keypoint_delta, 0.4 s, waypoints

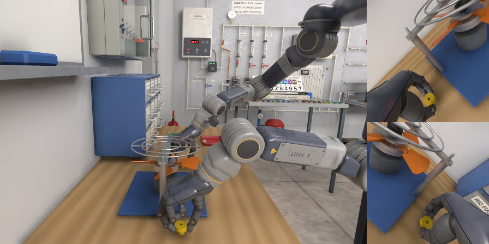R 4 335 870, 0 100 0, -99 0 -16, 21, tips 15 28 124, 23 64 125, 6 64 125, -10 43 56, -22 42 51. L 4 335 494, 0 100 0, 98 0 -18, 20, tips 15 -30 123, 24 -65 125, 7 -64 125, -10 -43 56, -22 -42 51. Base. Camera 359, 0 21 98, 100 -2 0

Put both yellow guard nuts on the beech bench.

R500503500486501497515501502t502521493i499489496m500490496r500500500l500500500 L500503501486500502515500496t502479493i498511497m499510496r500500500l501501501 B500500500
